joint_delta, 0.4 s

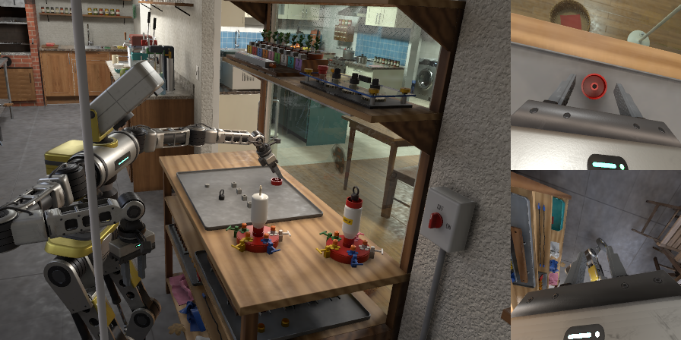R joints 100 93 -96 130 -88 93 -113, 297 -362 102, 0 0 -100, -50 -87 0, 37. L joints 81 56 -86 30 -91 52 3, 576 653 59, 46 25 -85, 48 -88 0, 70. Torso joints 420. Base. Camera 736 -1314 796, -12 93 -35, 99 15 5

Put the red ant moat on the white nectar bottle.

L460472513451523469471500 B500500500
